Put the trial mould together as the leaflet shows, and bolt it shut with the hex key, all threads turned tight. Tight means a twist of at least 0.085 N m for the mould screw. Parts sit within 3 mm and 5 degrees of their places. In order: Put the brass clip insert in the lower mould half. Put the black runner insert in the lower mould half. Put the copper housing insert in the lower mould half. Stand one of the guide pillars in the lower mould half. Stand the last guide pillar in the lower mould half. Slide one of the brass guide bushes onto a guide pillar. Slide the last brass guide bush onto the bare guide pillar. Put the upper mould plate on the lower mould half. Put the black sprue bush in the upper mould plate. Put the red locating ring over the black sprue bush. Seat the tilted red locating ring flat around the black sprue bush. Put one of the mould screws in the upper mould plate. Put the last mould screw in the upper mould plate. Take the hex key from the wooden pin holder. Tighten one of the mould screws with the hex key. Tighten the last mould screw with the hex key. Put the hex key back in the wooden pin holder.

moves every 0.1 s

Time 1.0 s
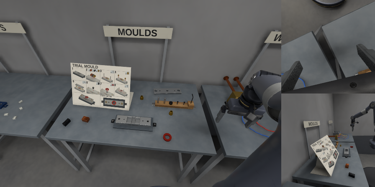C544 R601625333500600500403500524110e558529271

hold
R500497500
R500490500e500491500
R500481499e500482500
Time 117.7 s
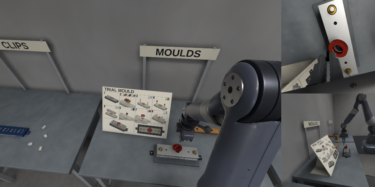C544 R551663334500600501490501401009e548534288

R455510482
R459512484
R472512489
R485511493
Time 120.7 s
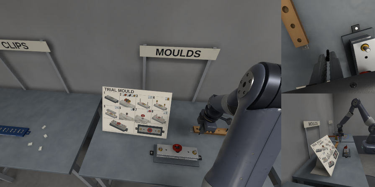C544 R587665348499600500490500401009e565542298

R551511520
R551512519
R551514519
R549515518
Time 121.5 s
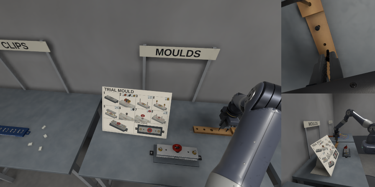C544 R626679363499600500490500401009e588565311

R505507502
R502504500
hold
hold
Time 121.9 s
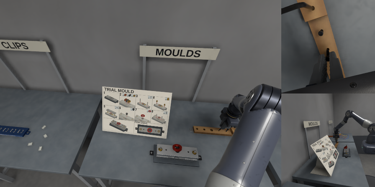C544 R628681364500600500490500401009e589568312

hold
hold
R499499499
R498499499
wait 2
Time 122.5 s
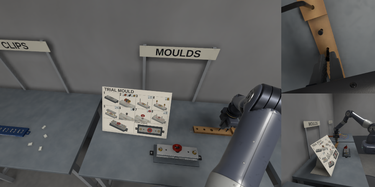C544 R627681364500600500490500401009e589568312

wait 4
R500502499
R500505499
R500506499
R500506499
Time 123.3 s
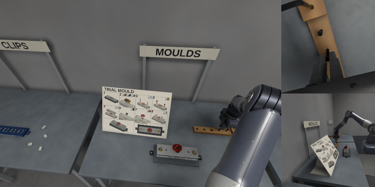C544 R627683364500600500490500401009e589569312

R500508499
R500510499
R500506499
hold
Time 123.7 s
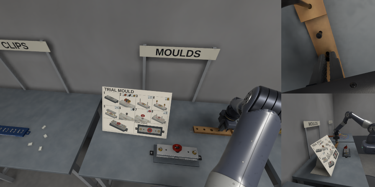C544 R628687363500600500490500401009e590571313

hold
R499499499500500500515
hold
hold
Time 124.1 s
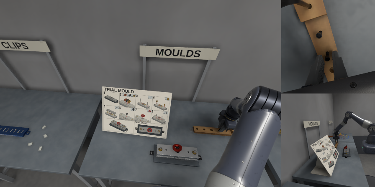C544 R627687363500600500490500401023e590571313

hold
R500493499500500500540
R499482499499500500540
R491472496497500499537
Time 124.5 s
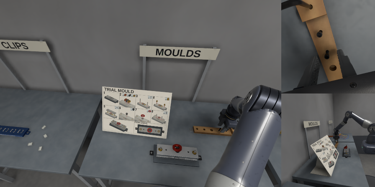C544 R627683363500600500490500401042e589569312

R478465490494500499500
R464466484492500499500
R456474481492500499500
R451481479492500499500
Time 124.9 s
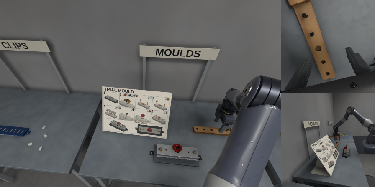C544 R614670358502599490489490401070e579557309

R450487479491500499500
R449490479491500499500
R448493478491500500500
R449496478492500500500
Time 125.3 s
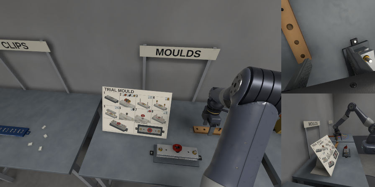C544 R592666349503597477489478403070e567549307

R448498478491500499500
R449499479491500499500
R448502479491500500500
R450505479492500500500
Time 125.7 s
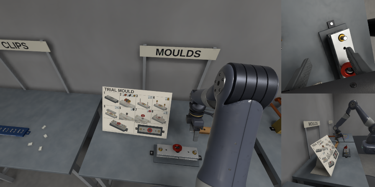C544 R569666340505593465489465407070e555547307

R451508480492500499500
R458509482493500499500
R472510488495501500500
R484510492497501501500
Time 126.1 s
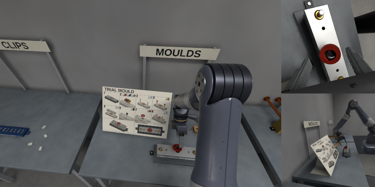C544 R552670333506589456488457411070e546549310

R493507496498500501500
R498504498
hold
hold
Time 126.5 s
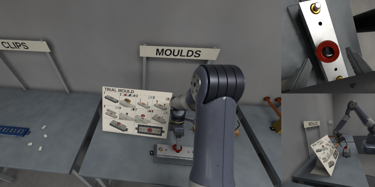C544 R550672332506589454488455412070e545550312

hold
hold
hold
R501500500
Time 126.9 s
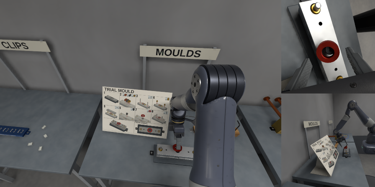C544 R550672333506589454489455412070e545550312

hold
R501500499
hold
hold
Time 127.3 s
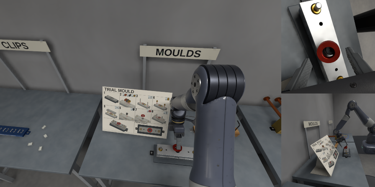C544 R550672333506589454489455412070e545550312

hold
hold
hold
hold
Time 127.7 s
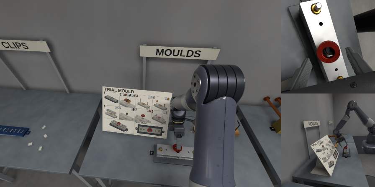C544 R550672333506589454489455412070e545550312

hold
hold
hold
hold
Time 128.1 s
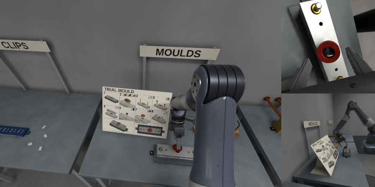C544 R550672333506589454489455412070e545550312

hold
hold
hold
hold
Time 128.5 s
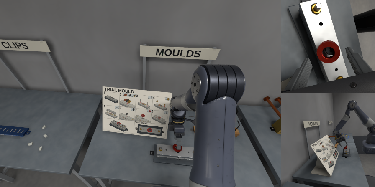C544 R550672333506589454489455412070e545550312

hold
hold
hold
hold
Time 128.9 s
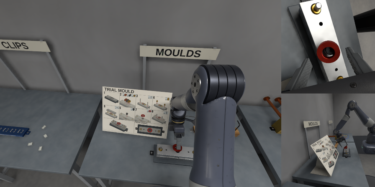C544 R550672333506589454489455412070e545550312

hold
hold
R501505495
R502512492
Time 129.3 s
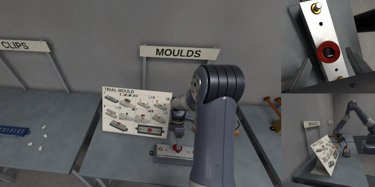C544 R550673332506589454489455412070e545551312

R502513491500500499500
R501511493500500499460
R500506495500500500460
R501502498500500500460
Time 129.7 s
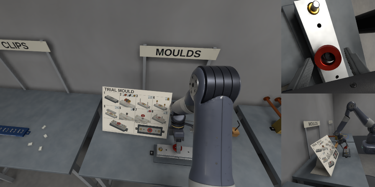C544 R550678329506588454488455412059e545553314

R501499499501500500460
R500499500501500500460
R500499500500500500490
R500499500500500500490
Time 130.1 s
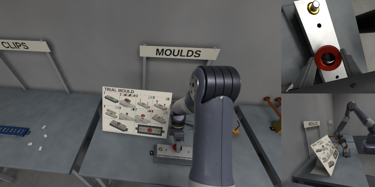C544 R550678330506589454488455411048e545552314

R500496500500500500490
R500492500502500501500
R501492498511500502500
R501494494521500503500
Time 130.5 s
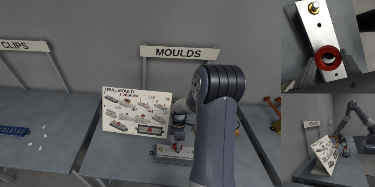C544 R550676329505592460489461409048e546549310

R501495492526500503500
R500495493524500503500
R500496495518500503500
R501497497512500502500
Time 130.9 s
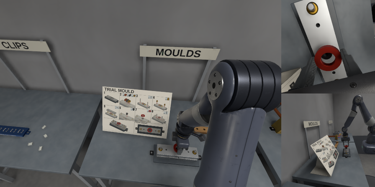C544 R550674327501600493490493401048e547538297

R501498498507500501500
R500498499504500500500
R500499499
hold
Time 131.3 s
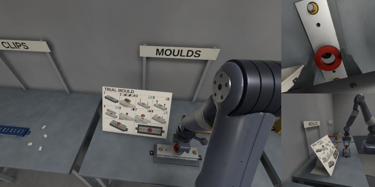C544 R550673327500600500490500401048e547537294

hold
R501505500500500501500
R501510501
R501510501
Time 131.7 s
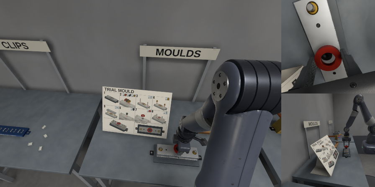C544 R551675327500600500490500401048e548538296

R500509499
R500510499
R500512499500500500500
R500512499
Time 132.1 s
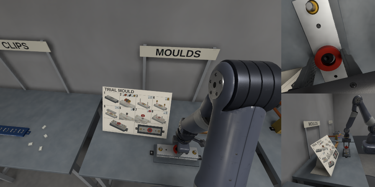C544 R551678328500600502489502401049e548540300

hold
R500502498
hold
hold
R500502499
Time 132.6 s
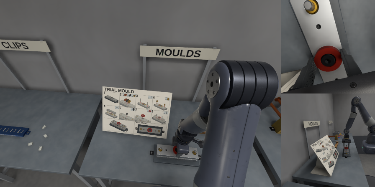C544 R551680327500600501490501401048e548541301

R501503500500500500514
hold
hold
hold
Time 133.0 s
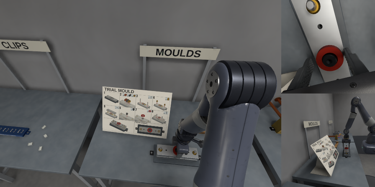C544 R551681328500600500489500401062e548542302

R500500498
R500495498
R500489498
R500487499
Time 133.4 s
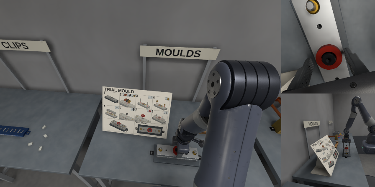C544 R551679327500600500490500401062e548540299

R500489500
R501492500
R501495499
hold
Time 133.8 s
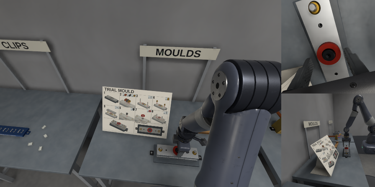C544 R551675327500600501490500401062e548538296

R500499500
hold
hold
R500500499500500500460
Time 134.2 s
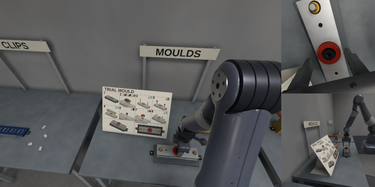C544 R551675327500600501490501401062e548538296

R500500499500500500460
R501500499500500500460
R501499499500500500460
R500499500500500500464
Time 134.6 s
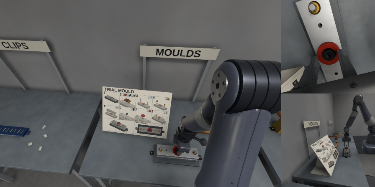C544 R551675327500600500489500401034e548538296

R500500500
hold
hold
hold
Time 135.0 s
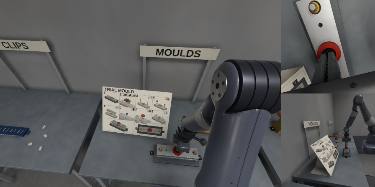C544 R551675327500600500490500401003e548538296

hold
hold
R500502497
R499504496
R500507497
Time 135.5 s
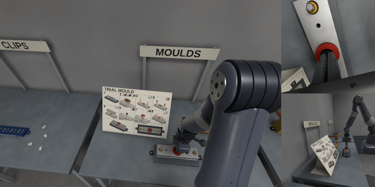C544 R550677327500600500490500401003e548539297

R500509499
R501510499
R501513500
R501513500
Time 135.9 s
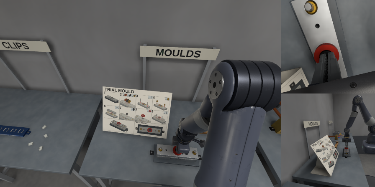C543 R550678327500600501489501401004e548540299

hold
R501508500
R501503500
hold
R501502500
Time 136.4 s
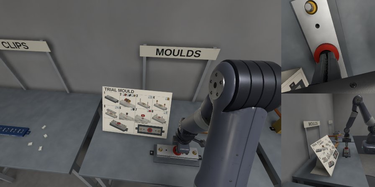C544 R550677326500600500489500401004e548539298

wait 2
R501494500500500500528
R501487500
R500487500
R500491499
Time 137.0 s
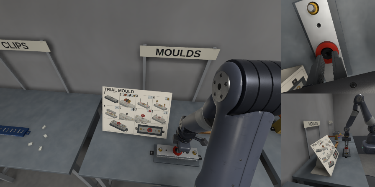C544 R550674326500600500489500401022e547537294

hold
hold
hold
hold
R506491502
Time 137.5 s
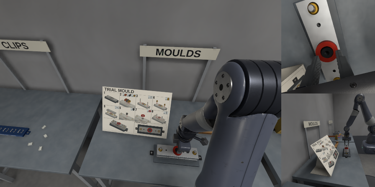C544 R550673326500600500489500401032e547536293

R513483506
R526482512
R538486518
R545492522
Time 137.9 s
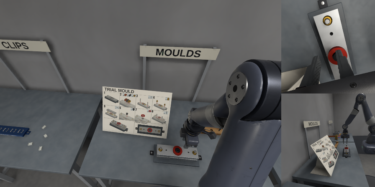C544 R561666332500600500489500401032e552535289

R546496522
R547500522
R547502522
R547504522
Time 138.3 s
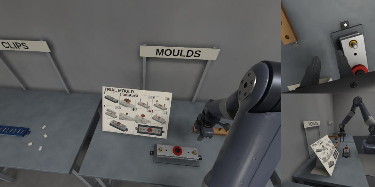C544 R581665341499600500489500401032e562539294

R546505522
R546506522
R545507521
R546509522
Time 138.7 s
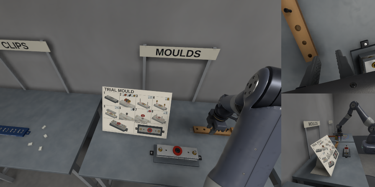C544 R601668351499600500490500401032e573547301

R546511522
R544513521
R542515520
R534515516
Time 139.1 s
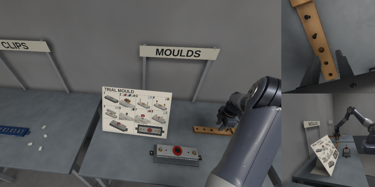C544 R620674360499600500489500401032e584560308

R525514512
R515511507
R506508502
R501504500
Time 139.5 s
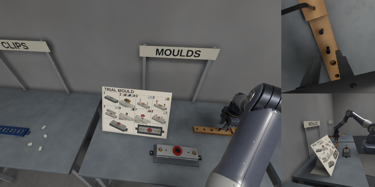C544 R628679364500600500490500401032e589567311

hold
hold
R500499499
R500500499
R500507499
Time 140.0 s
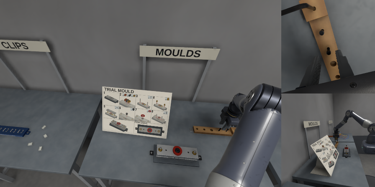C544 R628680364500600500489500401032e589567311

R499514498
R499516498
R500513499
R500508499
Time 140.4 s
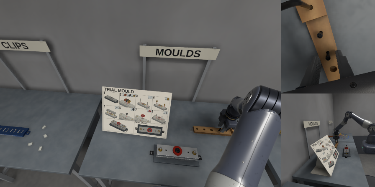C544 R628686364500600500489500401032e590571313

hold
hold
R499499499501500500468
hold
